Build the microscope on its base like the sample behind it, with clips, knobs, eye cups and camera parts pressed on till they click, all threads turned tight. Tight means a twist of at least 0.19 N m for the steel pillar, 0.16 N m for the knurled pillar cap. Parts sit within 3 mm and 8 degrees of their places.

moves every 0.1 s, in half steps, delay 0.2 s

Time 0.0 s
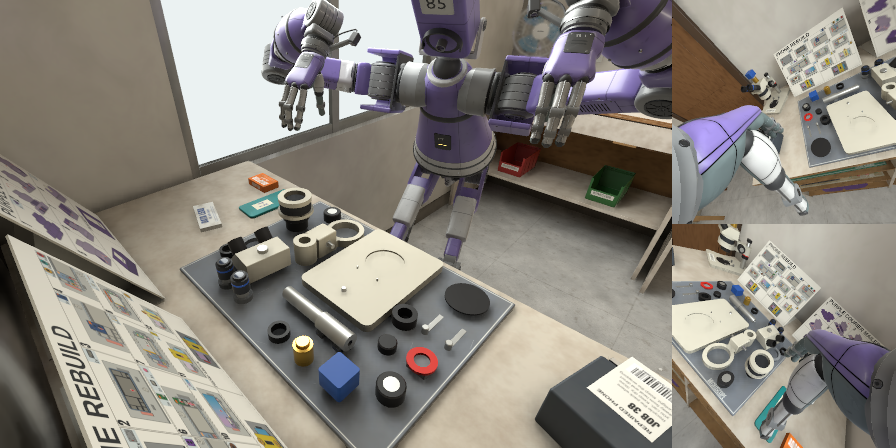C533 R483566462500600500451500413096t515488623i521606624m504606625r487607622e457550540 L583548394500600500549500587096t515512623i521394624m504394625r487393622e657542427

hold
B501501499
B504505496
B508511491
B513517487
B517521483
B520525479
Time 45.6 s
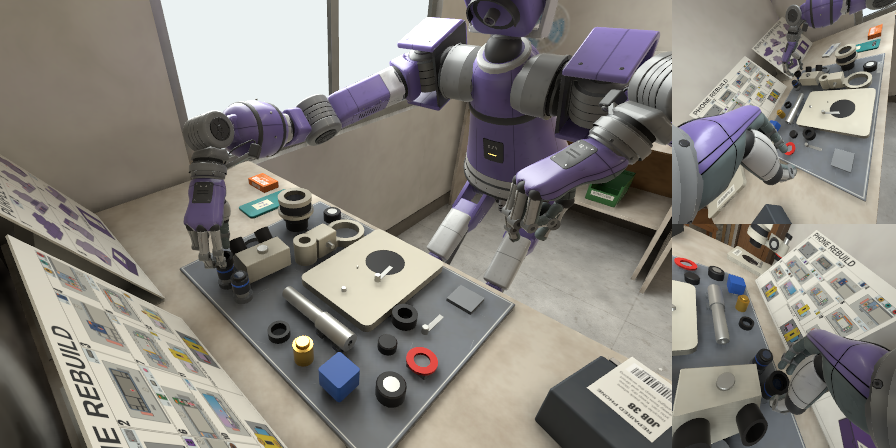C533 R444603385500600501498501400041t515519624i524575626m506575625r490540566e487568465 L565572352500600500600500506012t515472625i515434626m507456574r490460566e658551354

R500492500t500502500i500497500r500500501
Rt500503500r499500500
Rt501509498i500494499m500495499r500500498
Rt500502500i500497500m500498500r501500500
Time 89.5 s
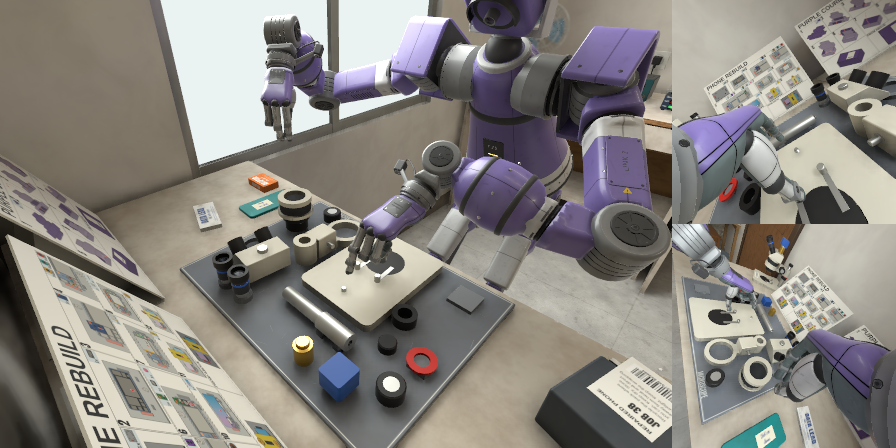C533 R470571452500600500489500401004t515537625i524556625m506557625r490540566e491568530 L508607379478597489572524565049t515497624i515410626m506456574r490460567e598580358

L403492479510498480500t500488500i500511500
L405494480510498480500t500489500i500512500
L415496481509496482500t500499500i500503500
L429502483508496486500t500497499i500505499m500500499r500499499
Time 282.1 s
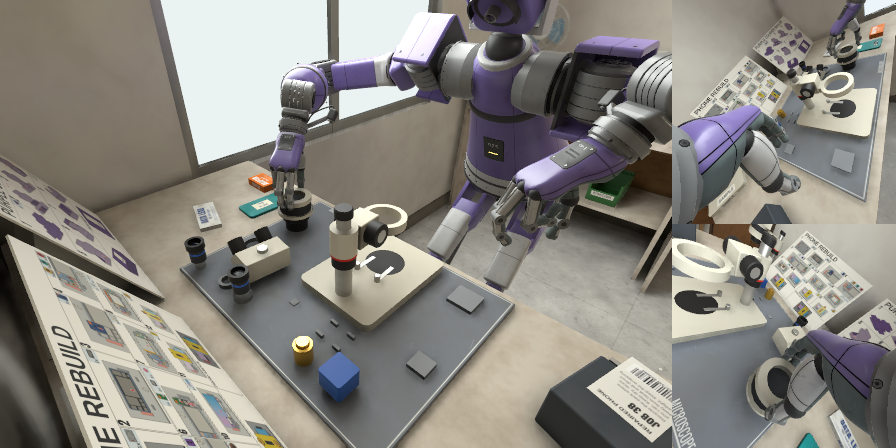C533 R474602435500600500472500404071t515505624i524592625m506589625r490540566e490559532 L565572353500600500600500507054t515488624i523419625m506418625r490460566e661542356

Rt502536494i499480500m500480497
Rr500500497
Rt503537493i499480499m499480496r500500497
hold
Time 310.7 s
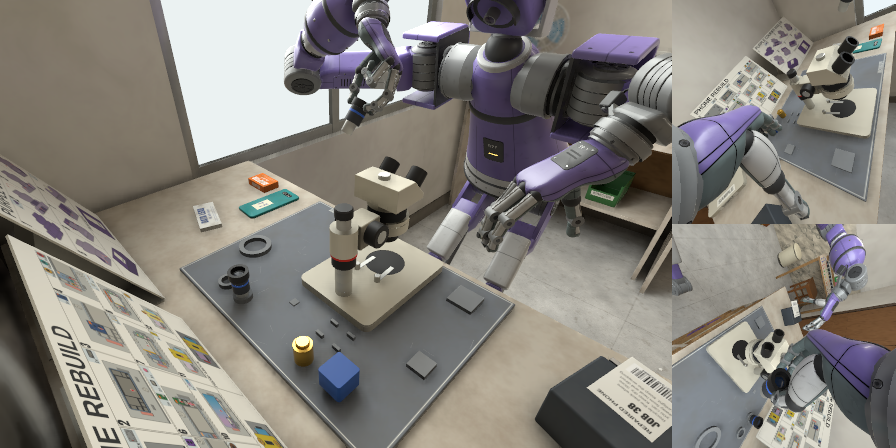C533 R515548423448580469573522435029t515525624i524569625m506568625r490543556e478546491 L565572352500600500600500507096t515516621i521390622m504390623r487389619e661544355

R582522468502468516500
R580522467502468516500
R577520468502466518500
R559518476500472515500
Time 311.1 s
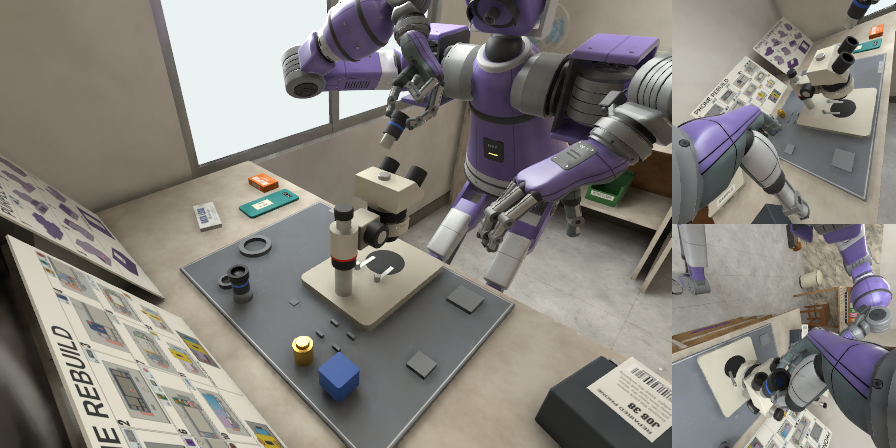C533 R533552415448574457583533455029t515525624i524569625m506568625r490543556e481543472 L565572352500600500600500507096t515516621i521390622m504390623r487389619e661544355

R542514482500478511500
R524514484500488504500
R514516482
R507512488
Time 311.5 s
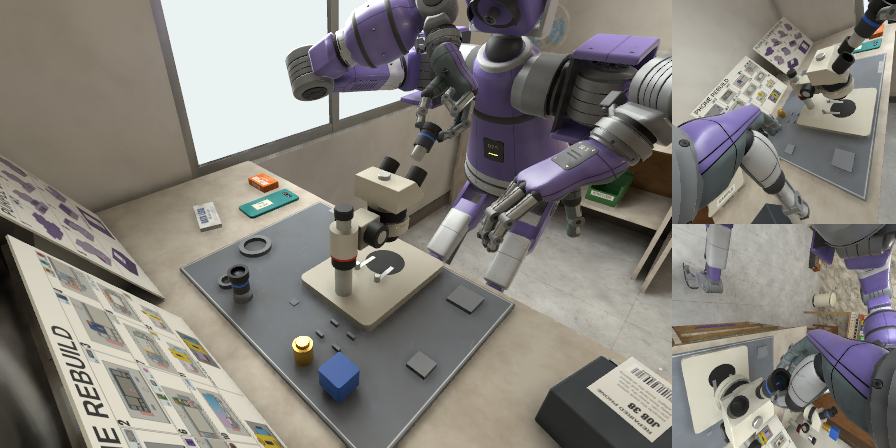C533 R543556410449569449586541469029t515525624i524569625m506568625r490543556e485542461 L565572352500600500600500507096t515516621i521390622m504390623r487389619e661544355

hold
hold
hold
R499500497
R498504493502500501500
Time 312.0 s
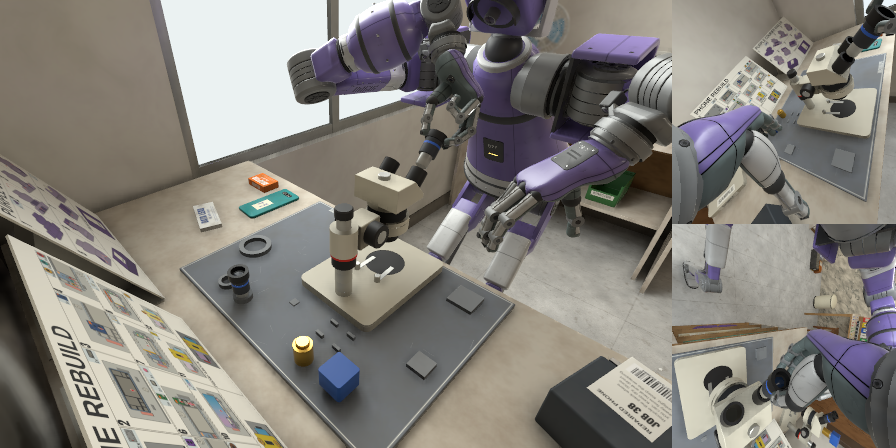C533 R544557409449570449586541469029t515525624i524569625m506568625r490543556e485543460 L565572352500600500600500506096t515516621i521390622m504390623r487389619e661544355

R499506491502502501500
R497506492
R496506494
R494506493
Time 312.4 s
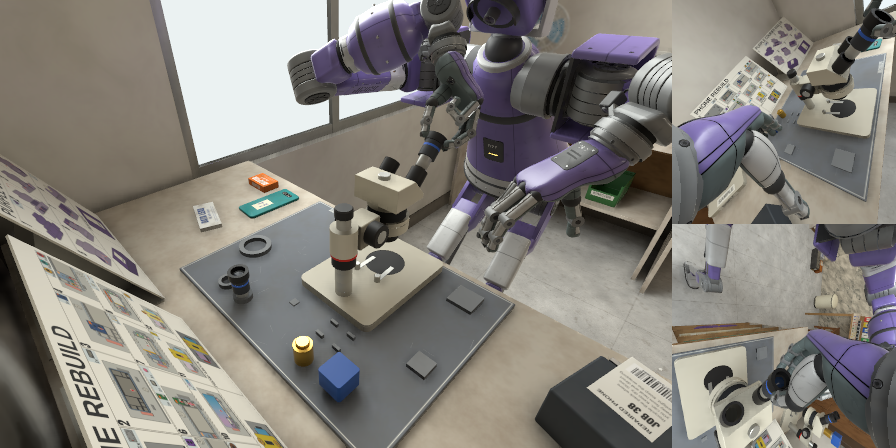C533 R544558407449570450586541469029t515525624i524569625m506568625r490543556e486543459 L565572352500600500600500507096t515516621i521390622m504390623r487389619e661544355

R494508493
R493508495
R493508495
R496506494
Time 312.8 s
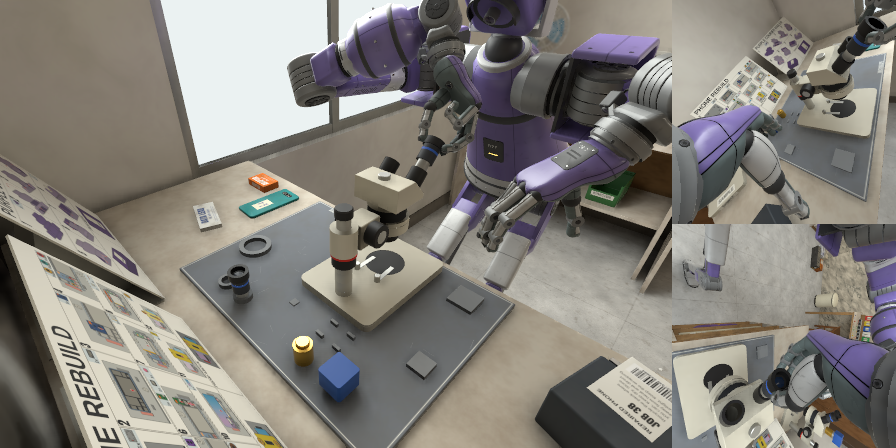C533 R543560406449570450586541469029t515525624i524569625m506568625r490543556e485545460 L565572352500600500600500507096t515516621i521390622m504390623r487389619e661544355

R496506494
R496508494
R493508495
R493508495
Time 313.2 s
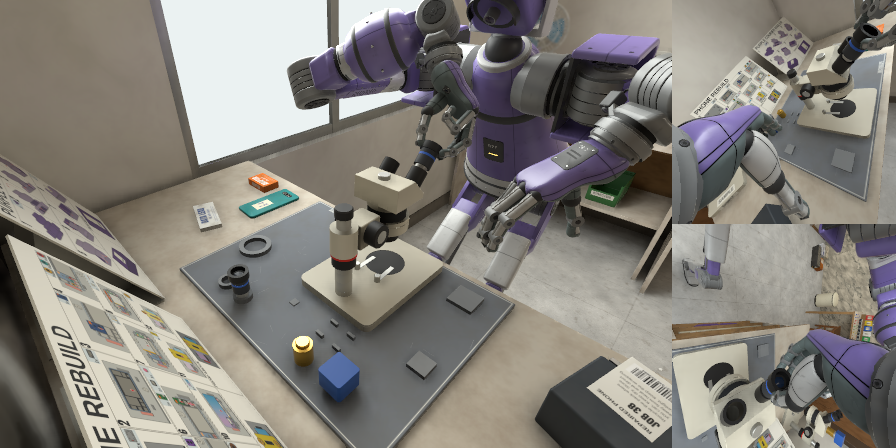C533 R541561405448570450586541469029t515525624i524569625m506568625r490543556e485547461 L565572352500600500600500507096t515516621i521390622m504390623r487389619e661544355

R495506496
R500500500
hold
Ri497483495
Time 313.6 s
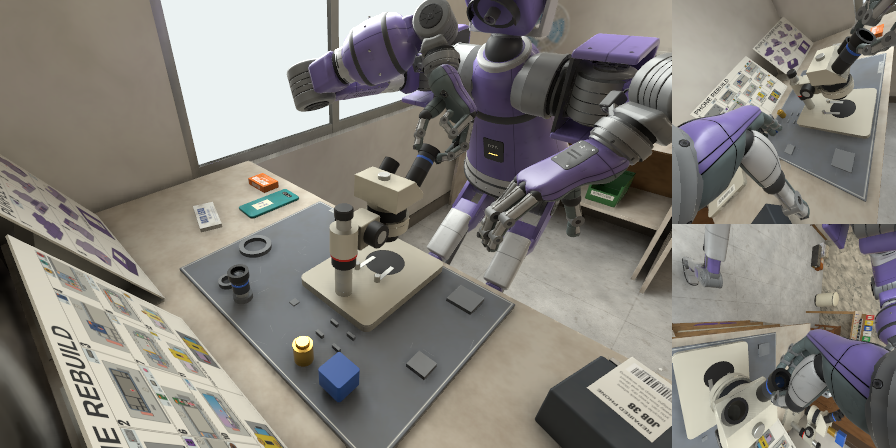C533 R541562404449570450586541469029t515525624i524569625m506568625r490543556e485548461 L565572352500600500600500507096t515516621i521390622m504390623r487389619e661544355

hold
hold
hold
Rt503525492i498485496m500489496
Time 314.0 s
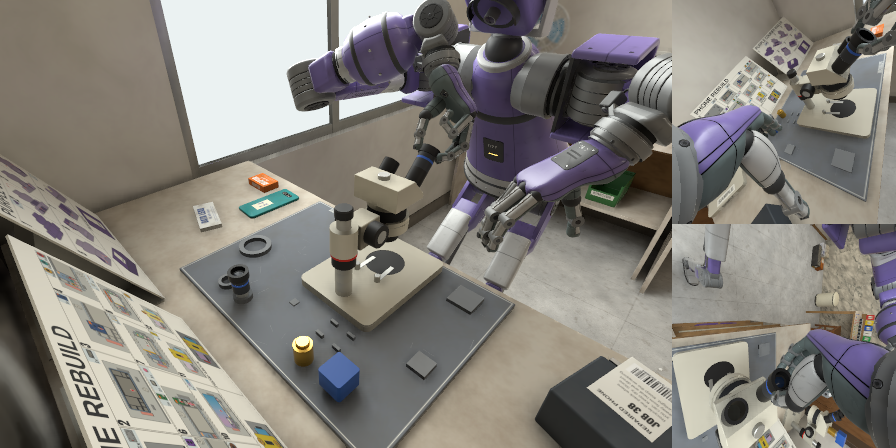C533 R541562404448570450586541469029t515525624i524569625m506568625r490543556e485548461 L565572352500600500600500507096t515516621i521390622m504390623r487389619e661544355

Rt501511498i499494499m500495499
Rt500499500i500501500m500501500
Rt500499500i500501500
Rt500499500i500502500m500502500
Rt500498500i500502500m500502500
Rt500496500i500504500m500504500
R500500500502500501500t500492500i500507500m500507500r500498505
Rt500494500i500505500r500499505
Rm500504500r500499505
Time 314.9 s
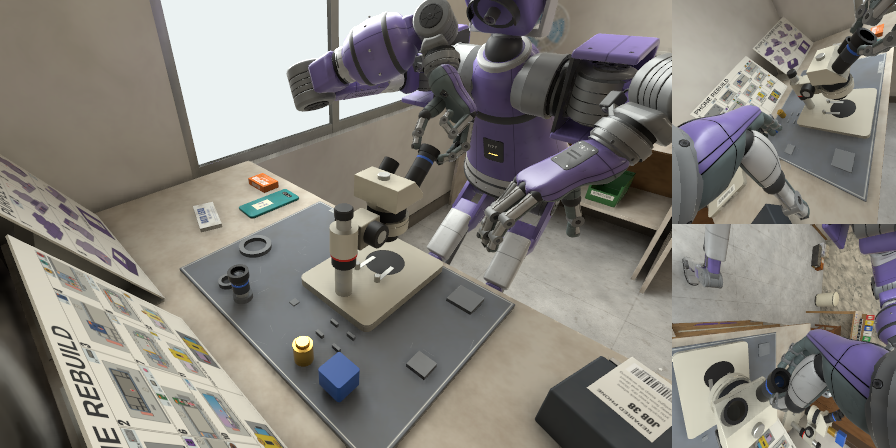C533 R541562404448570450586541469039t515520624i524575625m506573625r490543556e485547461 L565572352500600500600500507096t515516621i521390622m504390623r487389619e661544355

Rm500502500r500499505
Rr500499505
hold
hold
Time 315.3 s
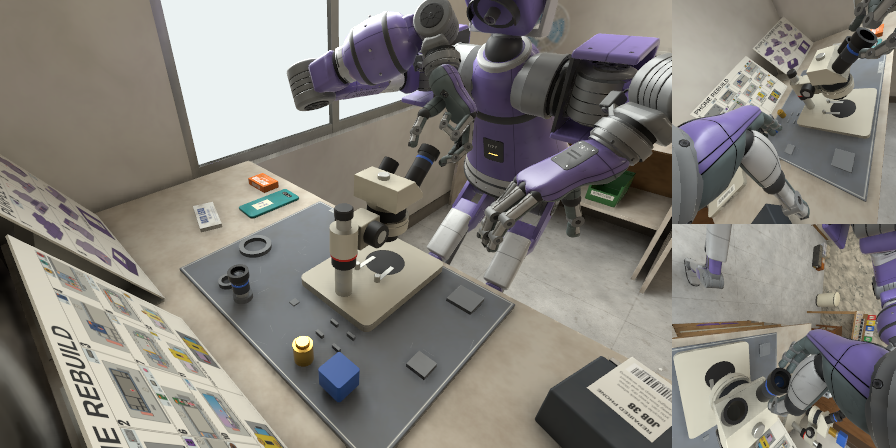C533 R541562404448570451586542469048t515515624i524578625m506578625r490540563e485547461 L565572352500600500600500507096t515516621i521390622m504390623r487389619e661544355

hold
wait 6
R508490507
R518476516
R513462510
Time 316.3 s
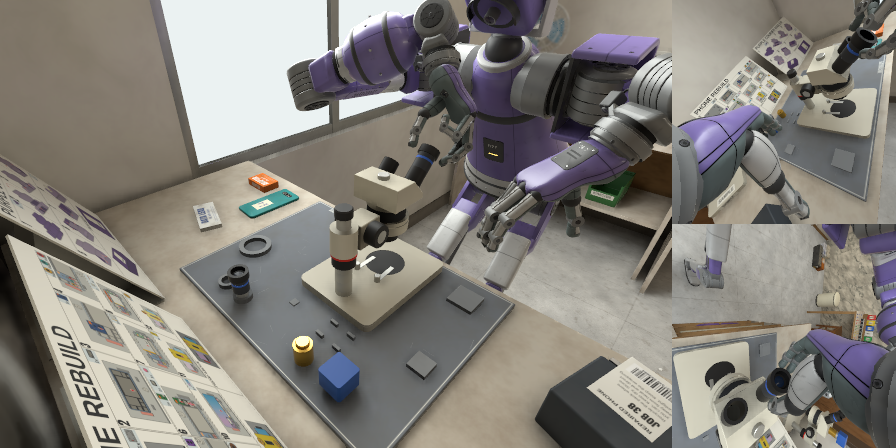C533 R541562404448570451586542469049t515515624i524578625m506578625r490540566e485546461 L565572352500600500600500507096t515516621i521390622m504390623r487389619e661544355

R505452493500502500500t500499500i500501500m500502500
R487466463500510494500
R472492431500522485500i500501500m500501500
R461508409501528481500
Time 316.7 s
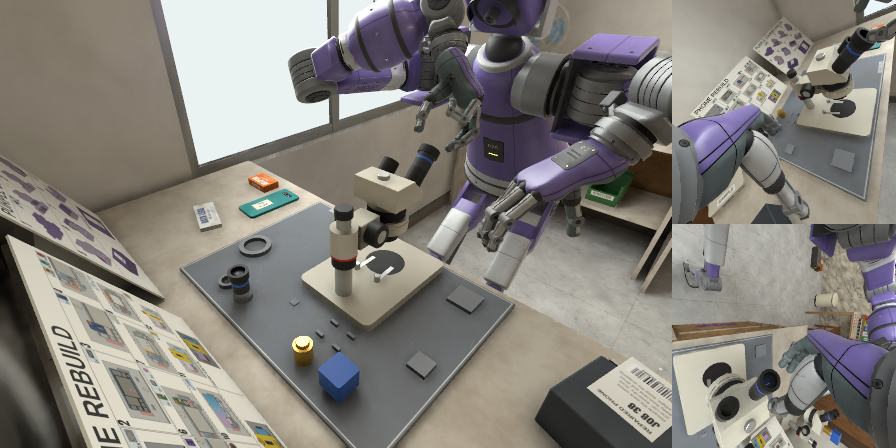C533 R543554404448570451585541468050t515514624i524579625m506579625r490540566e487541457 L565572352500600500600500507096t515516621i521390622m504390623r487389619e661544355

R457514401501530481500
R457516397501530481500
R457516397498528482500
R452518397498528482500
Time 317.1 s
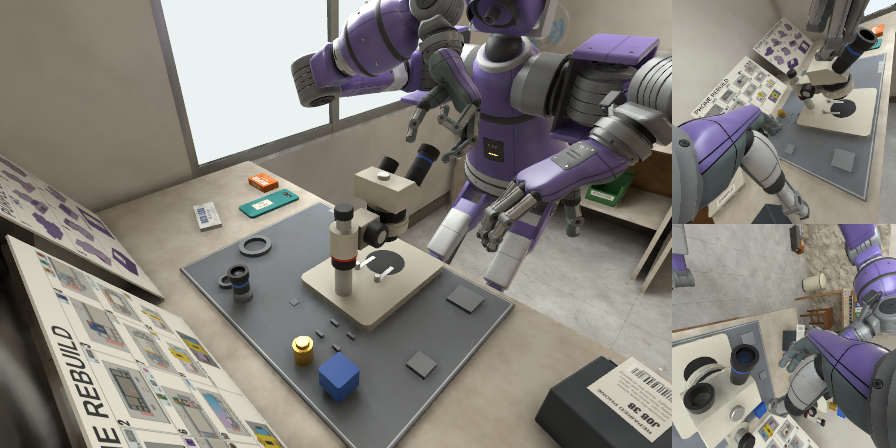C533 R535555385449578464582530451051t515514624i524579625m506580625r490540566e490545452 L565572352500600500600500507096t515516621i521390622m504390623r487389619e661544355

R450520398498530482500
R446522408499530480500
R440524418499530480500
R433528437499532480500
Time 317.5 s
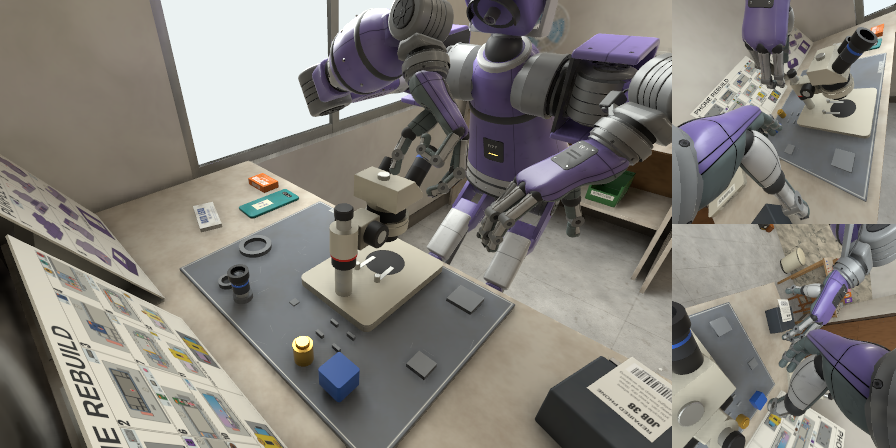C533 R525560364454585475573519434051t515514624i524579625m506580625r490540566e495547444 L565572352500600500600500507096t515516621i521390622m504390623r487389619e661544355

R428530454499532480500
R420536473499532480500
R415538492499532480500
R409540511499532480500e477520530
